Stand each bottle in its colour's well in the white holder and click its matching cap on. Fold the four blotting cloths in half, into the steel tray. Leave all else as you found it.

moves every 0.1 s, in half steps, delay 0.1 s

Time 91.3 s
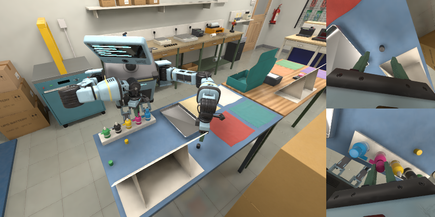C539 R461660429500600500478500402022e390603397 L556664385500600500479500402060e568615461

R500510500
R500508500
R500508500
R500510500
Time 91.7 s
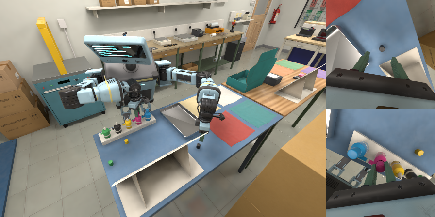C539 R461662429500600500478500402022e390605396 L556664385500600500479500402060e568615461

R500510500
R499512498
R501516497
R501518497
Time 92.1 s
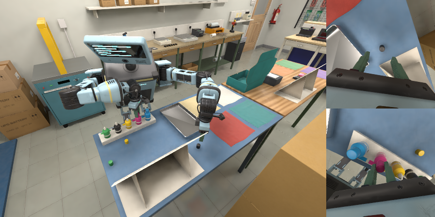C539 R461663429500600500478500402022e390605396 L556664385500600500479500402060e568615461

R500522500
hold
hold
R499520498
hold
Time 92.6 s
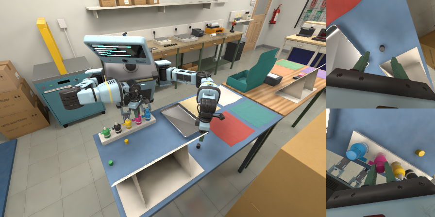C539 R461664429501600499478500402022e390605396 L556664385500600500479500402060e568615461

R499518498
R499510498
R500502500
R500496500
R500492500
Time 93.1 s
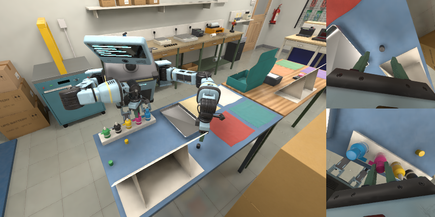C539 R461663429500600500478500402022e390606396 L556664385500600500479500402060e568615461

R500490500
hold
hold
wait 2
R500506500
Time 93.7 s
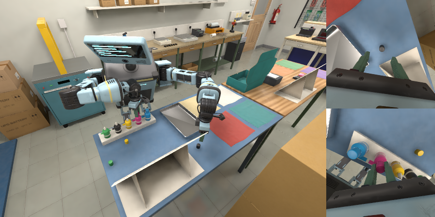C539 R461662429500600500478500402022e391605396 L556664385500600500479500402060e568615461

R500510500
R500508500
hold
hold
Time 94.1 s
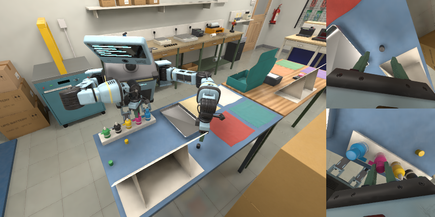C539 R461663429500600500478500402022e391606396 L556664385500600500479500402060e568615461

R500500500500500500524
hold
hold
hold
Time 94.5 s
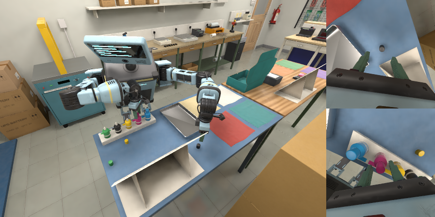C539 R461663429500600500478500402046e391606396 L556664385500600500479500402060e568615461

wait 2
R500478500
R497458495e492476507
R487454473e473476506
R478462448e460490502
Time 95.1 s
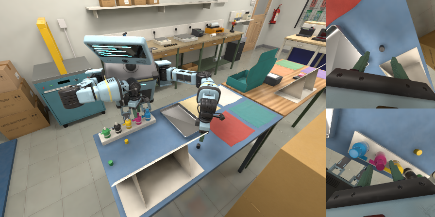C539 R461659428500600500478500402046e390603397 L556664385500600500479500402060e568615461

R472482429e448508497
R469500419e445516496
R465516416e450524496
R467524420500500500500e455524497
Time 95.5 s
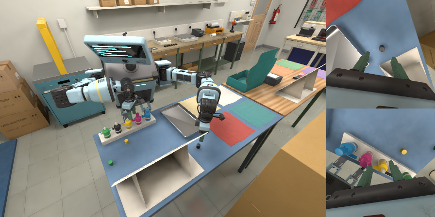C539 R456654414500600500478500402046e380604397 L556664385500600500479500402060e568615461

R471538427
R475548434
R479564445
R484576459
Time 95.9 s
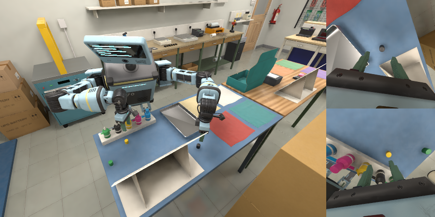C539 R449662398500600500478500402046e371610396 L556664385500600500479500402060e568615461

R490584478
R496582493e500538496
R500566500e501524497
R501546502
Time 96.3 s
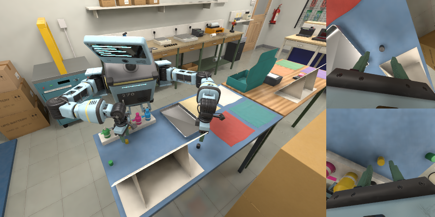C539 R447680392500600500478500402046e369620395 L556664385500600500479500402060e568615461

R500524500
hold
R500500500
hold
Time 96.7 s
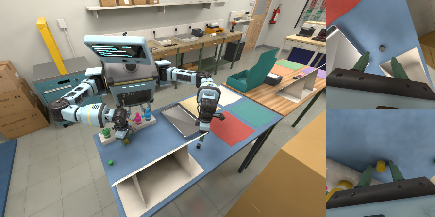C539 R447686392500600500478500402046e369622395 L556664385500600500479500402060e568615461

R500500500500500500460
R500500500500500500460
R500500500500500500460
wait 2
R500500500500500500468
hold
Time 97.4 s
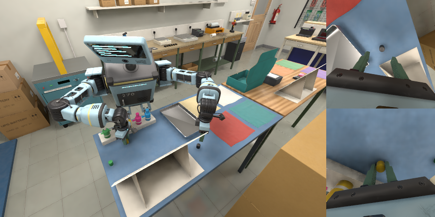C539 R447686392500600500478500402022e369622395 L556664385500600500479500402060e568615461

hold
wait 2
R500478500
R500452500
R499430503
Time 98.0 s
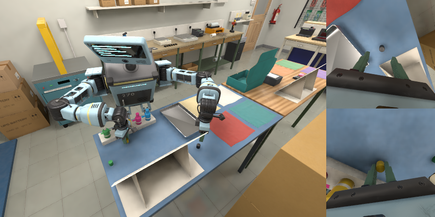C539 R447683392500600500478500402022e369622395 L556664385500600500479500402060e568615461

R499416507
R500410521e498450508
R500410537
R500426553
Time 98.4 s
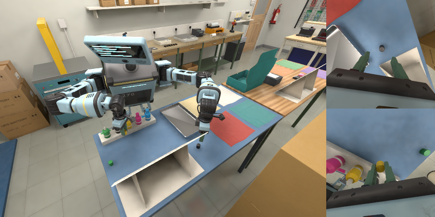C539 R446665395500600499478499402022e368613396 L556664385500600500479500402060e568615461

R499444564
R499466576
R498482583e510472506
R499502569e513484502
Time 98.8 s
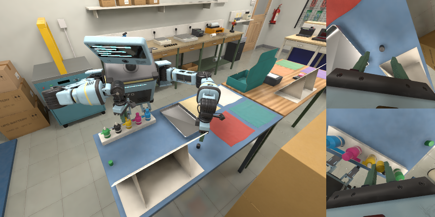C539 R446654410500600499478499402022e369606397 L556664385500600500479500402060e568615461

R500516546
R500516521
hold
R500500500
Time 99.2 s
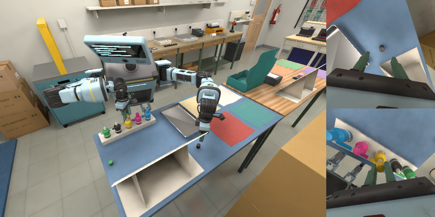C539 R446656419500600500478500402022e371604397 L556664385500600500479500402060e568615461

hold
hold
R500504500
R501508502
R501510502
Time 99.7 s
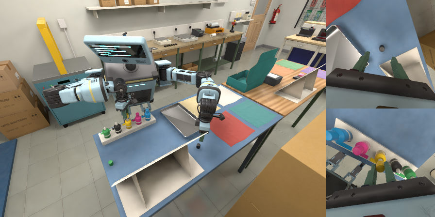C539 R446656419500600500478500402022e371604397 L556664385500600500479500402060e568615461

R500510500
R500510500
R500510500
R500508500
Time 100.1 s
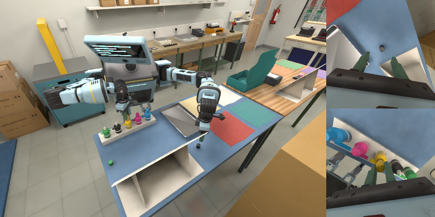C539 R446658419500600500478500402022e371605397 L556664385500600500479500402060e568615461

R500508500
R500510500
R500510500
R500508500
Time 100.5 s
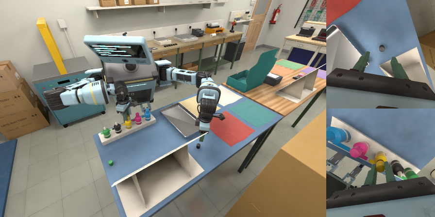C539 R446661419500600500478500402022e371606397 L556664385500600500479500402060e568615461

R500508500
R500510500
R500510500
R500508500
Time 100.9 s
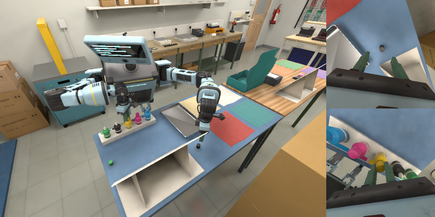C539 R446663419500600500478500402022e372608396 L556664385500600500479500402060e568615461

R500510500
R502512499
R502516499
R500518500
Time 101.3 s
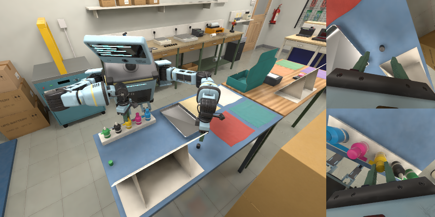C539 R446663419500600500478500402022e372608396 L556664385500600500479500402060e568615461

R500522500
hold
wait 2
R500512500
R500502500
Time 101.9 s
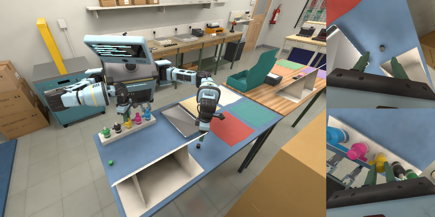C539 R446663419501600499478500402021e371609396 L556664385500600500479500402060e568615461

R500496500
R500492500
R500490500
hold
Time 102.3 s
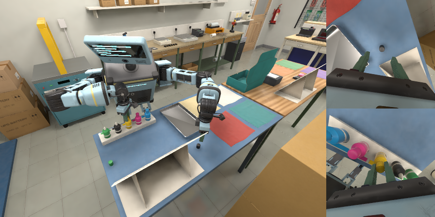C539 R446662419500600500478500402021e372608396 L556664385500600500479500402060e568615461

hold
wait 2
R500506500
R500510500
hold
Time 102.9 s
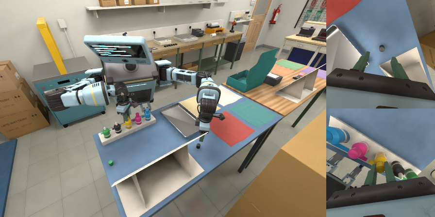C539 R446663419500600500478500402021e372608396 L556664385500600500479500402060e568615461

R500502500
hold
hold
R500502500500500500525
hold
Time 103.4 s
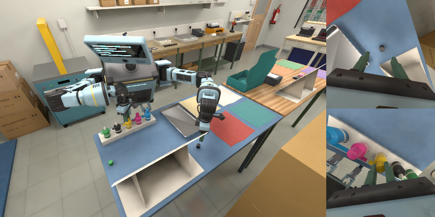C539 R446663419500600500478500402024e372609396 L556664385500600500479500402060e568615461

hold
hold
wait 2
R500476500e498480505
R499454494
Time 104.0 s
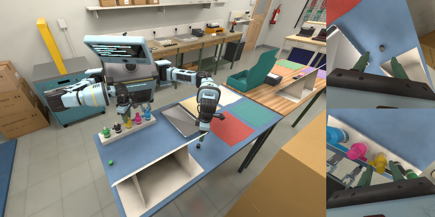C539 R446664419500600500478500402046e372609396 L556664385500600500479500402060e568615461

R493452467
R487464439
R482482418
R481496412
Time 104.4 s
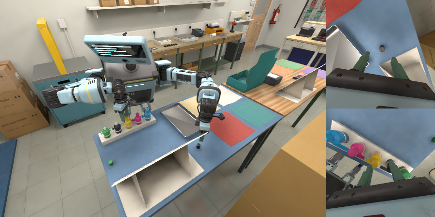C539 R445654412500600500478500402046e368605398 L556664385500600500479500402060e568615461

R479506409e479512503
R481508408e485510502
R481510408e490516499
R482514409e496514497
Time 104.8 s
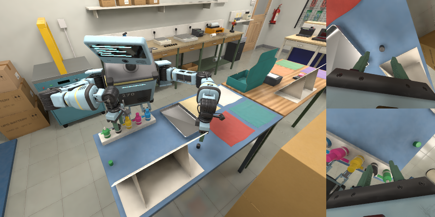C539 R441655392500600500478500402046e363608398 L556664385500600500479500402060e568615461

R481520412
R482520414
R482530414
R483542416
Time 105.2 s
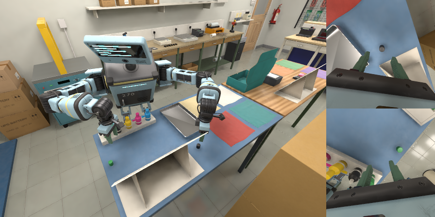C539 R436658373500600500478500402046e363612397 L556664385500600500479500402060e568615461

R486558425
R490570441e512530493
R495578466e507528496
R499580489
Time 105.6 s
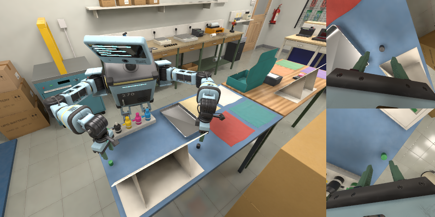C539 R433670357499600500478500402046e366618396 L556664385500600500479500402060e568615461

R500570500
R499554503
R502524499
hold
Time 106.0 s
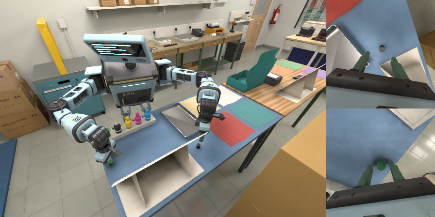C539 R433685355499600500478500402046e366625395 L556664385500600500479500402060e568614461

R501500502
hold
R500500500500500500460
R500500500500500500460
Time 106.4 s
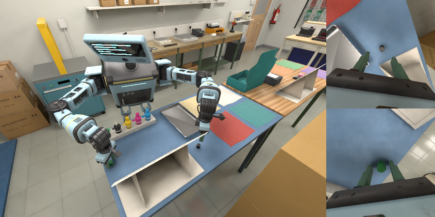C539 R433686356500600500478499402046e366625395 L556664385500600500479500402060e568614461

R500500500502500499463
hold
R500500500500500500500
R500500500
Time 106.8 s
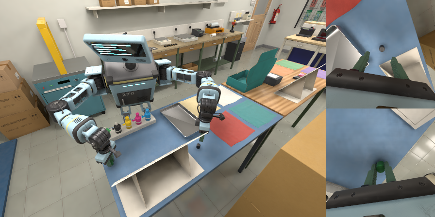C539 R433686356500600500478500402022e366625395 L556664385500600500479500402060e568614461

hold
hold
R500478500
R500454500
R498434501
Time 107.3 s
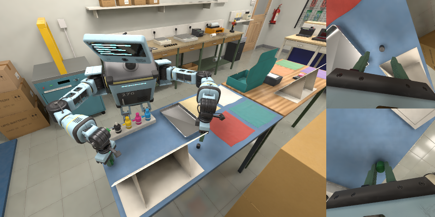C539 R433684356500600500478500402022e366625395 L556664385500600500479500402060e568614461

R497426506
R492420523e485460506 Le502500499
R486424540e472460511
R477432558e459468516
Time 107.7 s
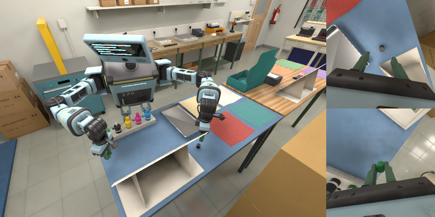C539 R432669358500600500478500402022e364618396 L556664385500600500479500402060e568614461

R473444567e455476518
R471458571e453484519
R471474576e458488519
R470480578
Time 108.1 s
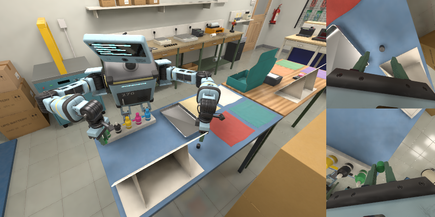C539 R427656371500600499478499402022e355612400 L556664385500600500479500402060e568614461

R469490584
R469496584
R470506578
R477514561
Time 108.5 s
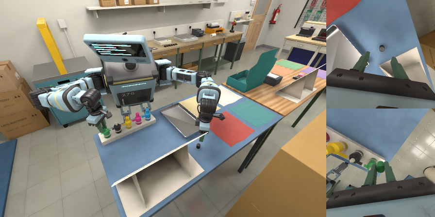C539 R420653389500600499478499402022e345611405 L556664385500600500479500402060e568614461

R484516541e477504513
R493512520e492496507
Re496498502
R501500502
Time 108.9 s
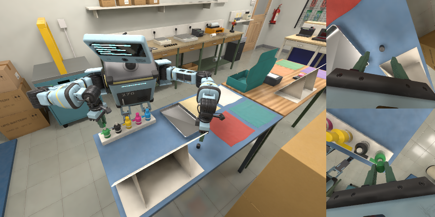C539 R416656398500600500478500402022e339612408 L556664385500600500479500402060e568614461

hold
R500500500
R500504500
R502508499
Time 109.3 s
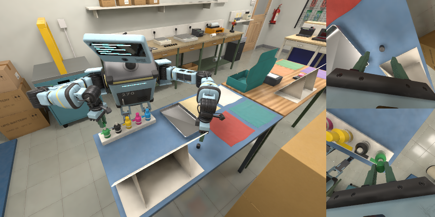C539 R416656399500600500478500402022e340612408 L556664385500600500479500402060e568614461

R502510499
R500510500
R500510500
R500508500
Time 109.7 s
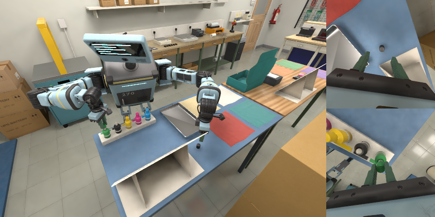C539 R416658398500600500478500402022e340613407 L556664385500600500479500402060e568614461

R500508500
R500510500
R500510500
R500510500
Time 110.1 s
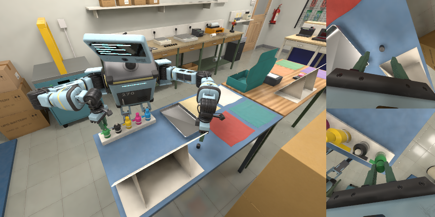C539 R416660398500600500478500402022e339614407 L556664385500600500479500402060e568614461

R500508500
R500508500
R500510500
R500510500
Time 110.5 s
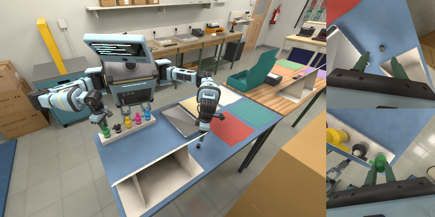C539 R416662398500600500478500402022e339615407 L556664385500600500479500402060e568614461

R500508500
R500510500
R500514500
R500518500
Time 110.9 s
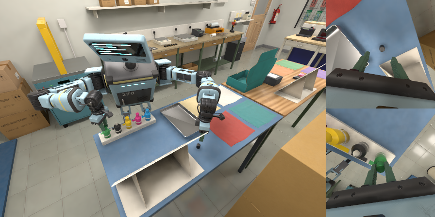C539 R416663399500600500478500402022e339615407 L556664385500600500479500402060e568614461

R500520500
R500524500
hold
R499502498500500500500
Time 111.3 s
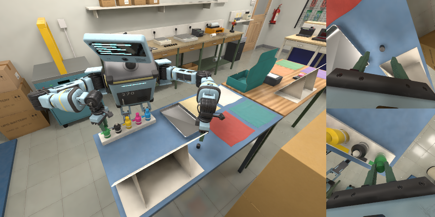C539 R417663399500600499478499402022e339615407 L556664385500600500479500402060e568614461

hold
hold
hold
hold
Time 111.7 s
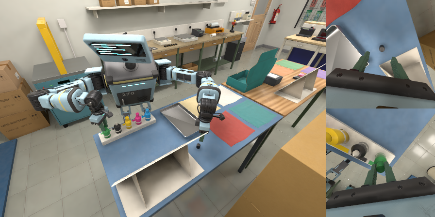C539 R416663398500600499478499402022e339615407 L556664385500600500479500402060e568614461

hold
R500498500501500502500
R500496500
R500494500
R500494500
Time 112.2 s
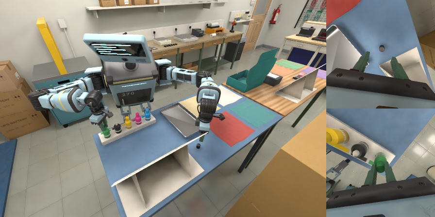C539 R416662398500600500478500402022e339615407 L556664385500600500479500402060e568614461

hold
hold
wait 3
R500504500e497512499
R500508500e499514498
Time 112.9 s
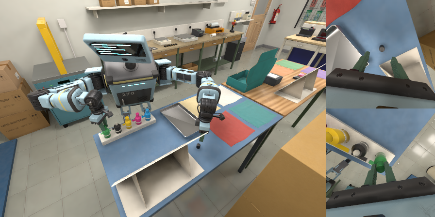C539 R416662398500600500478500402022e339615407 L556664385500600500479500402060e568614461

R501506502e497506499
hold
hold
R500502500
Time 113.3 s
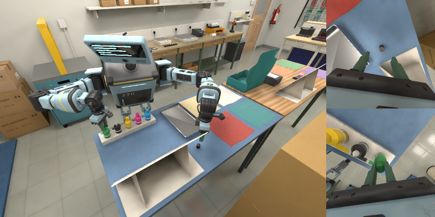C539 R416663398500600499478499402022e340616407 L556663385500600500479500402060e568615461

R500500500500500500500
hold
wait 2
R500500500500500500528
hold
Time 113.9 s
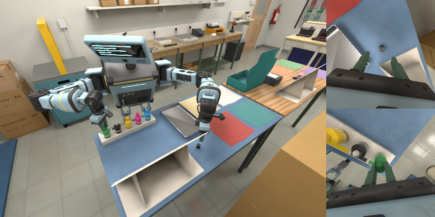C539 R416663399500600499478499402022e340616407 L556664385500600500479500402060e568615461

hold
hold
hold
hold
R500480500502500499500 L498512496500500500494
